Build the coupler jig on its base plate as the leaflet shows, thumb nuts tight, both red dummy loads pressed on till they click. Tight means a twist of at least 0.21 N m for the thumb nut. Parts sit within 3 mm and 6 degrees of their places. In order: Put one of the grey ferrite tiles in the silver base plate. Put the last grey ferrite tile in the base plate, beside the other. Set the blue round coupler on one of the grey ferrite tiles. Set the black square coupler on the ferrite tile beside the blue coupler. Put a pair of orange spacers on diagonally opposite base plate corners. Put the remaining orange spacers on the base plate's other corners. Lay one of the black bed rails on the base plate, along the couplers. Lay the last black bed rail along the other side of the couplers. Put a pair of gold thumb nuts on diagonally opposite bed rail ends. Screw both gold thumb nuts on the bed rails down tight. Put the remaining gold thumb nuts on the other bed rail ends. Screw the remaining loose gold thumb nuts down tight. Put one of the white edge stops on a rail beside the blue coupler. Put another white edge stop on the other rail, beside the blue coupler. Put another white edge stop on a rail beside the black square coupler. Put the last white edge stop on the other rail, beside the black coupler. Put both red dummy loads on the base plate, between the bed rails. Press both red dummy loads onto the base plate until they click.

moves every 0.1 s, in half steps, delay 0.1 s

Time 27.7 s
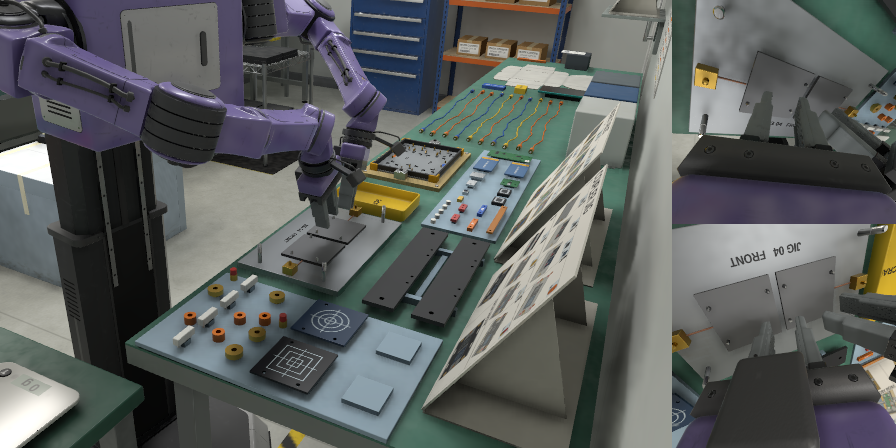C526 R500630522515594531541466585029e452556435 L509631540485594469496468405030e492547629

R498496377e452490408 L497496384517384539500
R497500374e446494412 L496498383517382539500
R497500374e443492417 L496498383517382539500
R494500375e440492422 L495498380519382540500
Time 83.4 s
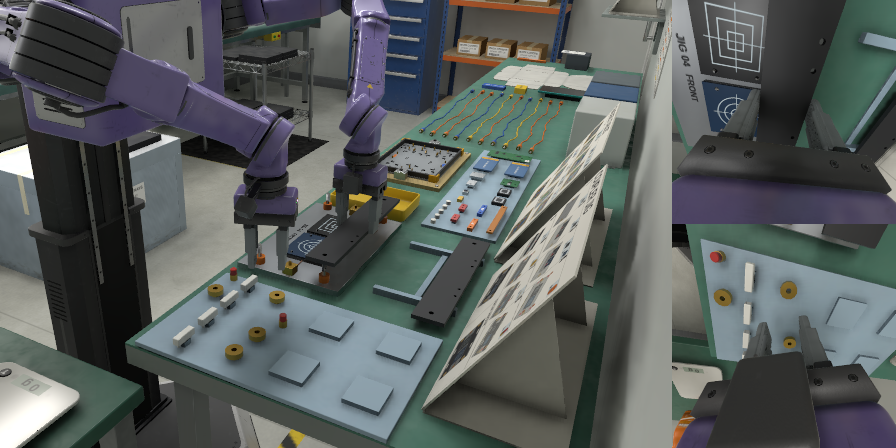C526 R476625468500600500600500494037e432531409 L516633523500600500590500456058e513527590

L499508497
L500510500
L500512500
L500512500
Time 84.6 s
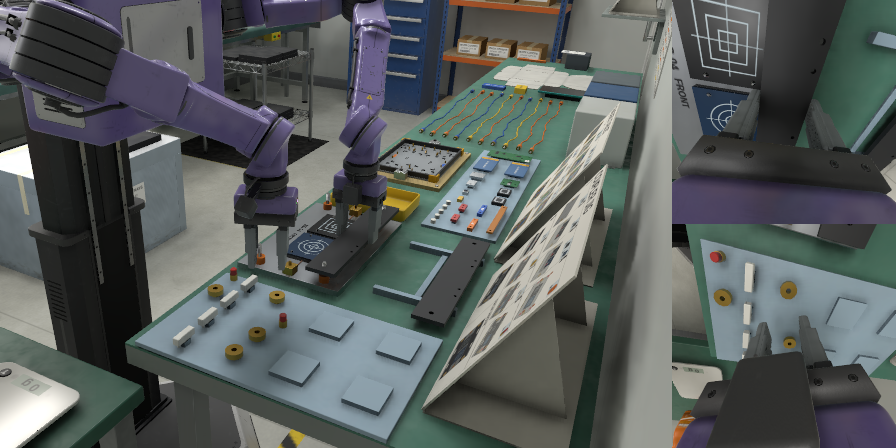C526 R476625468500600500600500494037e432531409 L516639523500600500590500456058e514530587

L499512502
L499514502
hold
L500498500500500500500
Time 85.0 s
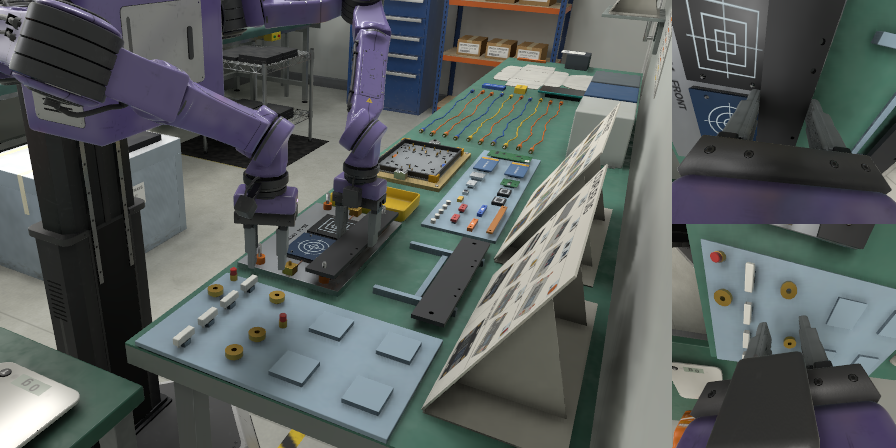C526 R476625468500600500600499494037e432531409 L516640523500600499590499456058e514531587

hold
hold
L500498500500500500500
hold
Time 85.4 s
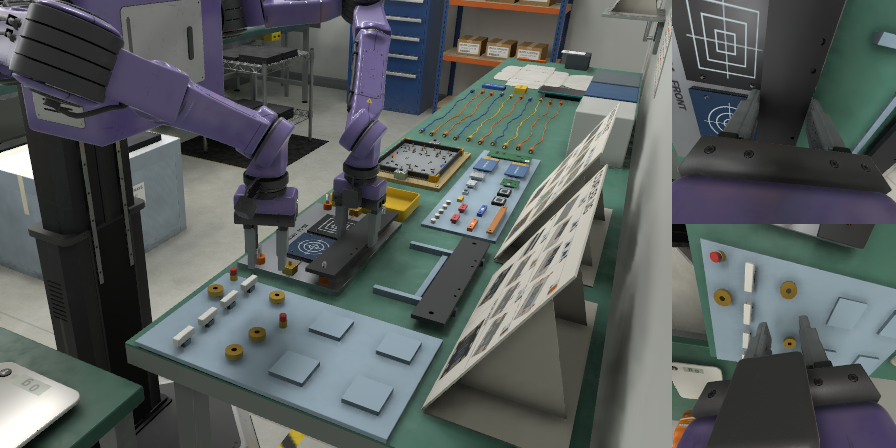C526 R476625468500600500600500494037e432531409 L516640523500600499590500456058e514531587

hold
hold
L500502500503500499500
L500504500506500499500
L499506502507500497500
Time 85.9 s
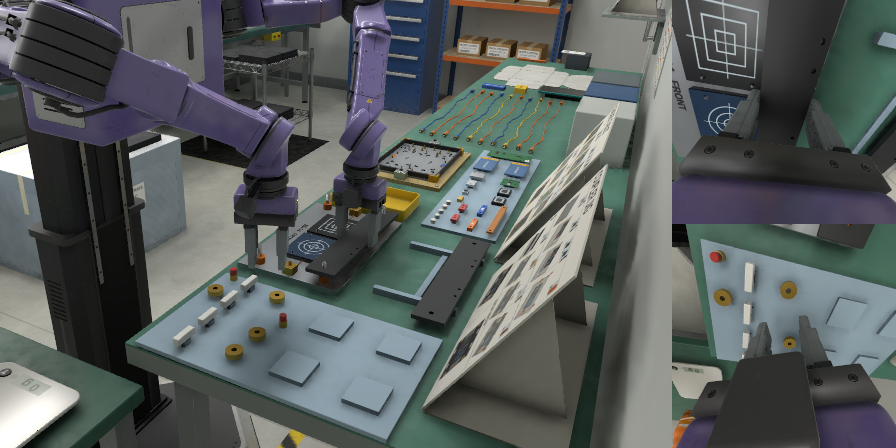C526 R476625468500600500600500494037e432531409 L516640523500600499590500456058e514531587

L501508503
hold
hold
hold
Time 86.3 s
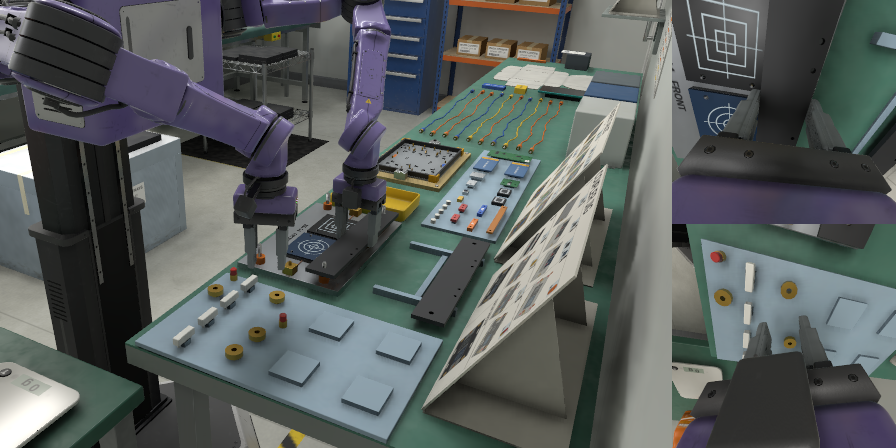C526 R476625468501600500600499494037e432531409 L516640523501600501590500456058e514531586

L501506503504500498500
L503504502506500499500
hold
L502504504506500499500
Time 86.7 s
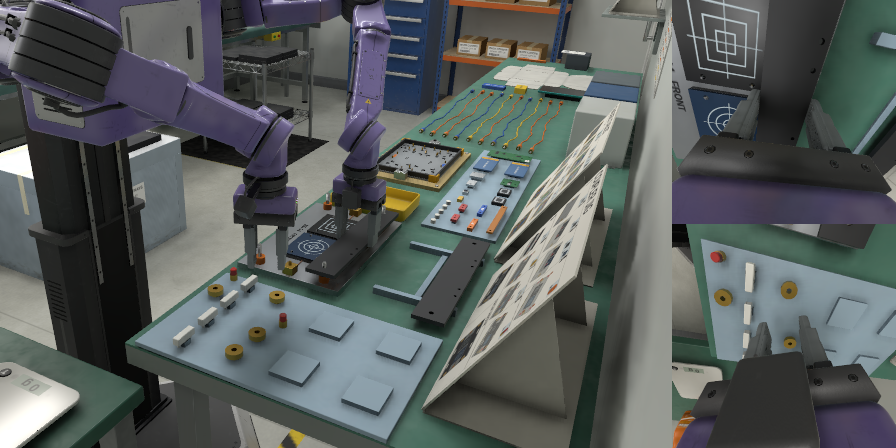C526 R476625468500600500600500494037e432531409 L516640523501600502590500456058e515530585

hold
L501502506
hold
L499502504
hold
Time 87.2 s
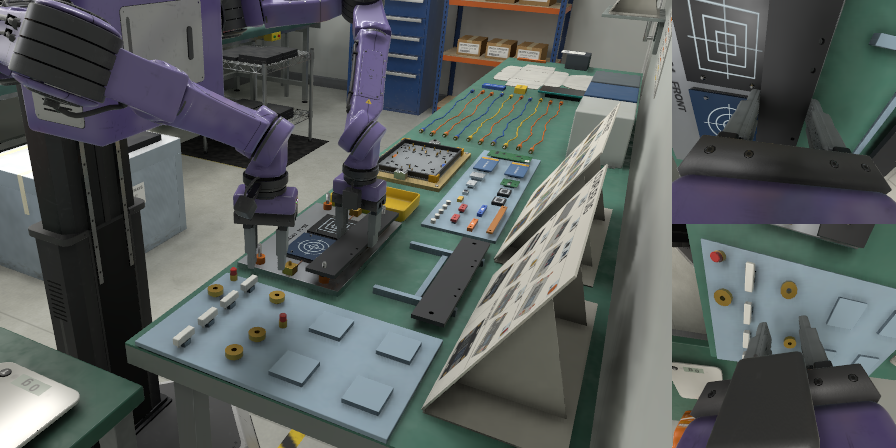C526 R476625468500600500600500494037e432531409 L516640523501600503590500456058e515530585

hold
L499502502
hold
hold
L500504500
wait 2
L503502499
hold
L502502501
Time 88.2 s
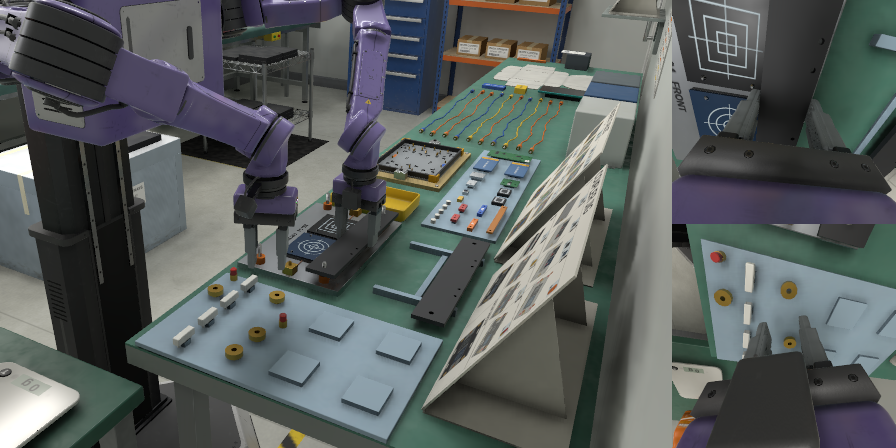C526 R476625468500600500600500494037e432531409 L516640523501600503590500456058e515530585

hold
L501502503501498498500
hold
L499502502501500498500
